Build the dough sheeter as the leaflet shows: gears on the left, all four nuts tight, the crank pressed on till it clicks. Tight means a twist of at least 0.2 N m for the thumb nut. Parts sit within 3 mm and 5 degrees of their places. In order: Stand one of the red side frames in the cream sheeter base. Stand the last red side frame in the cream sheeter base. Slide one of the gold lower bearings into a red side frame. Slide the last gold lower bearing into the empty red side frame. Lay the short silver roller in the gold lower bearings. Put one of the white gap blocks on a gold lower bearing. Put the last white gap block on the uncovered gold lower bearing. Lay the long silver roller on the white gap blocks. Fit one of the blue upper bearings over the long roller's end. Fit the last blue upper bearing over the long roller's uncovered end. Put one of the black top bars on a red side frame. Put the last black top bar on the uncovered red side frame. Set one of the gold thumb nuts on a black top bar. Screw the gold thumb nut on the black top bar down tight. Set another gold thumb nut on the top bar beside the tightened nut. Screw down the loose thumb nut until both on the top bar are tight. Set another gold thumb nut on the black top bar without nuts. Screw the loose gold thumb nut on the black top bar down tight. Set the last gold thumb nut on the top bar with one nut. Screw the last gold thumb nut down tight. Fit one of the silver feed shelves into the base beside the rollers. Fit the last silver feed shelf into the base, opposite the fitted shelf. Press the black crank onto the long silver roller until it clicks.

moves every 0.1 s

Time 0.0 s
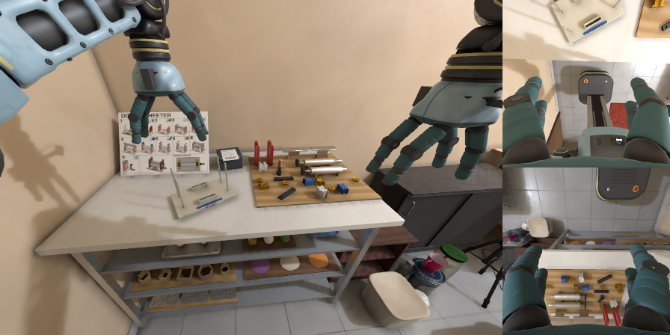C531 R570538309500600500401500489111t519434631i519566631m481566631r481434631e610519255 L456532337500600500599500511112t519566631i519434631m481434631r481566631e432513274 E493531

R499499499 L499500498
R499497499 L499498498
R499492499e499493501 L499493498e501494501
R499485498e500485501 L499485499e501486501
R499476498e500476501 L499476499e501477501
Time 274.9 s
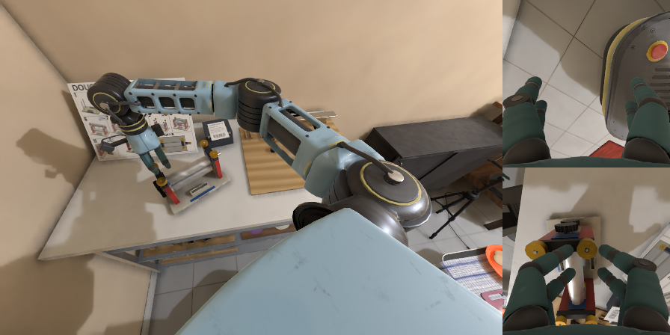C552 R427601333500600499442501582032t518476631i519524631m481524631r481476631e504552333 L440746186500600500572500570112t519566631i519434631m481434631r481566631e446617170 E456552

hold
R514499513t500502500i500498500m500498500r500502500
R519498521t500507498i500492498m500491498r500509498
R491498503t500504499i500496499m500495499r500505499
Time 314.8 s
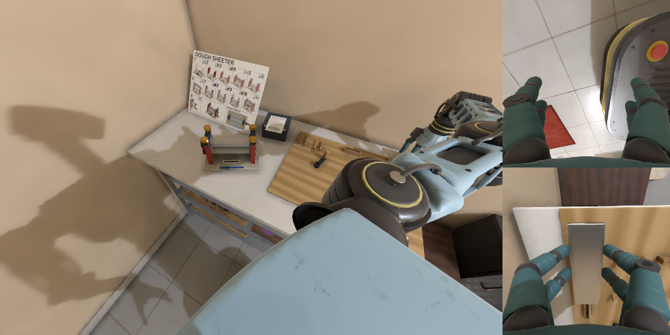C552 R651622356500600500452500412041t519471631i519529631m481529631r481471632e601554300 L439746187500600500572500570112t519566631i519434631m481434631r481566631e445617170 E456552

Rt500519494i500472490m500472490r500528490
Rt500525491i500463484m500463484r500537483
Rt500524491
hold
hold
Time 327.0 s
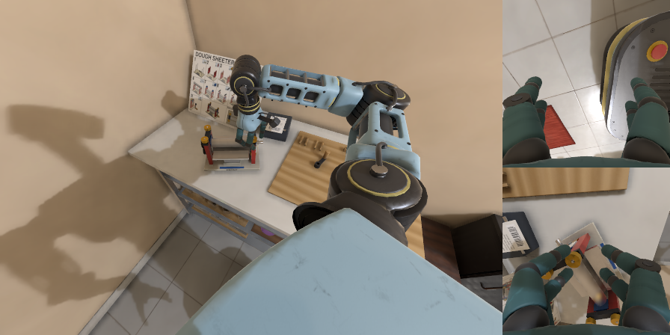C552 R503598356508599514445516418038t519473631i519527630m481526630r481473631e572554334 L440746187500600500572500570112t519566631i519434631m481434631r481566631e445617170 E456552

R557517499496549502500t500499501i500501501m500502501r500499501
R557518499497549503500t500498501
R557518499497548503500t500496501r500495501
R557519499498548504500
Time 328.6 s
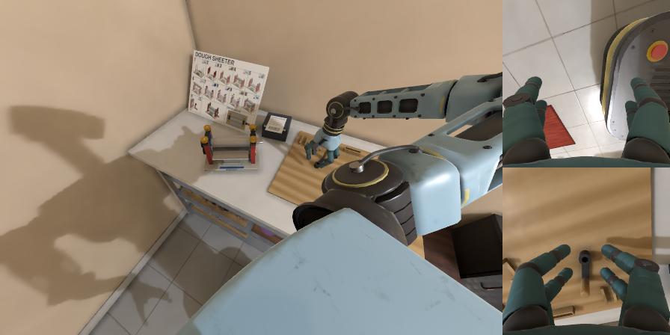C552 R564621356500600499430500572039t519472631i519527631m481528631r481472631e598530298 L440746187500600500572500570112t519566631i519434631m481434631r481566631e445617170 E456552

hold
hold
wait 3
R499500499e498497501
Re498496501
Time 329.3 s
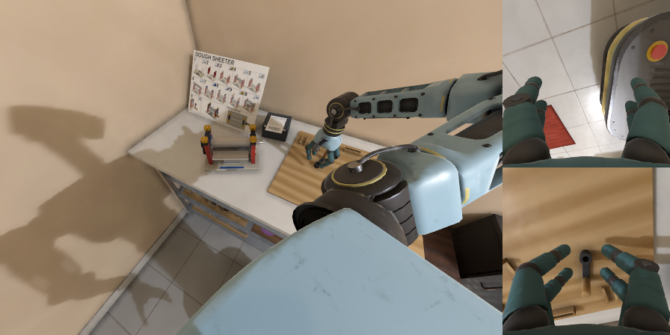C552 R564622356500600500431500572039t519472631i519527631m481528631r481472631e598529298 L440746187500600500572500570112t519566631i519434631m481434631r481566631e445617170 E456552

hold
R499499500
hold
hold
hold
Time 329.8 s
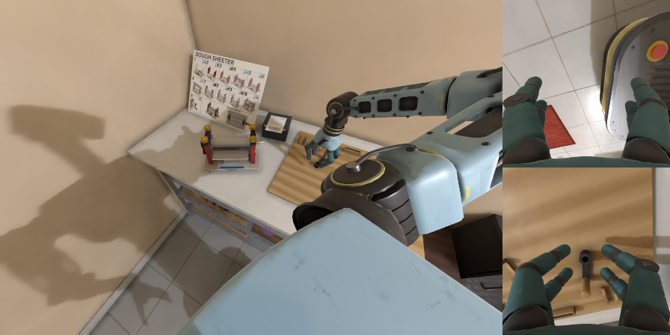C552 R564622356500600500431500572039t519472631i519527631m481528631r481472631e597528299 L440746187500600500572500570112t519566631i519434631m481434631r481566631e445616170 E456552

R500508499e496496506
R500517498e491492512
R500525497e487489518
R500527498e484490522
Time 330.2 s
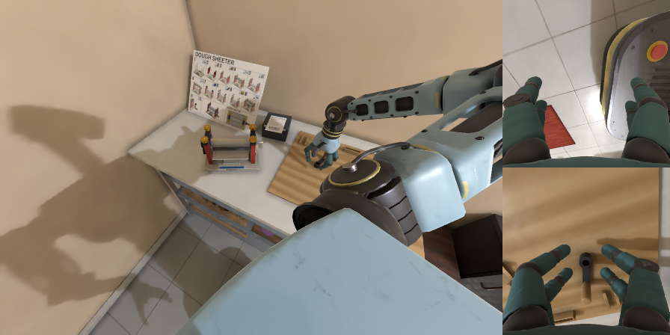C552 R564625356500600500431500572039t519472631i519527631m481528631r481472631e595526302 L440746187500600500572500570112t519566631i519434631m481434631r481566631e445617170 E456552

R500524498e486493520
R500519499t500506500i500495500m500494500r500506500e487494517
R500511499e490495512
Rt500506500i500495500r500506500e493495507
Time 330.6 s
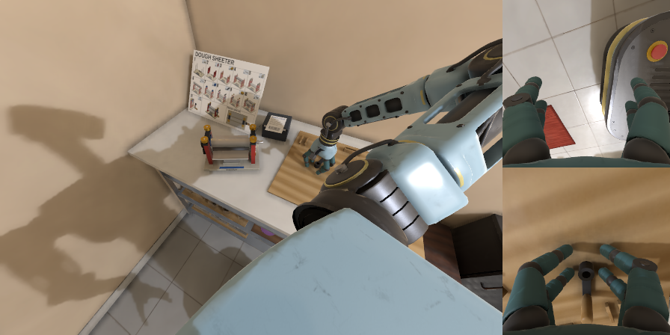C552 R565633355500600500431500572032t519476631i519524631m481524631r481476631e591524308 L440746187500600500572500570112t519566631i519434631m481434631r481566631e445616170 E456552

Rt500506500i500495500m500494500r500506500
Rt500506500i500495500m500494500r500506500
Rt500506500i500495500m500494500r500506500
Rt500506500i500495500m500497500r500503500
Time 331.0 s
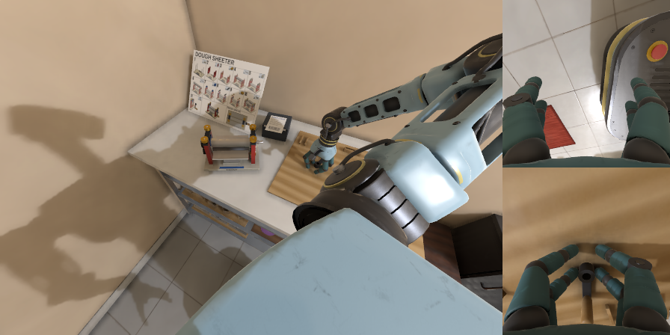C552 R565633355500600500431500572019t519483631i519519631m481519632r481481632e590523308 L440746187500600500572500570112t519566631i519434631m481434631r481566631e445616170 E456552

Rt500506500i500495500m500500499r500501500
Rt500506500i500495500r500500499
Rt500506499i500495500
Rt500506500i500495500m500499500
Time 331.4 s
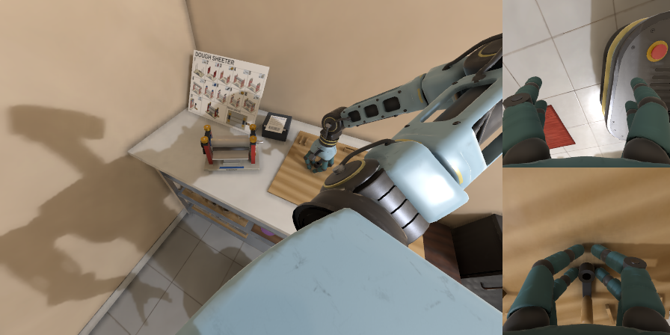C552 R565633355500600500431500572007t519490632i519514631m481520631r481481632e590523308 L440746187500600500572500570112t519566631i519434631m481434631r481566631e445616170 E456552

Rt500505500i500495500m500499500
Ri500495500m500499500
Ri500495500m500500499
Rt500502499i500498499m500498499r500502499
